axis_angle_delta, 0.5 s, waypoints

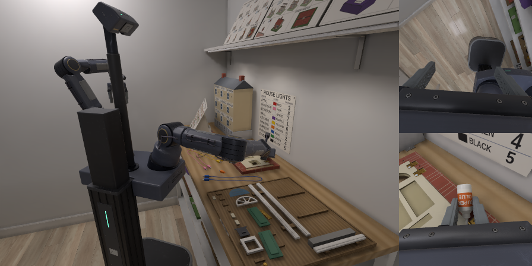R 421 -625 928, 84 -8 -53, -9 -100 0, 25. L 322 310 1231, 0 0 -100, 0 -100 0, 110. Base. Camera -807 -672 1471, 89 34 -32, 34 -94 -3

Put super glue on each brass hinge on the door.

right position: -1.1 -0.2 5.6; rotation: -0.62 0.78 0.06 0.5; gripper: 2.2
left position: 0.1 0.0 0.0; rotation: -0.13 0.99 0.01 0.1
base: 0.0 0.0 0.0
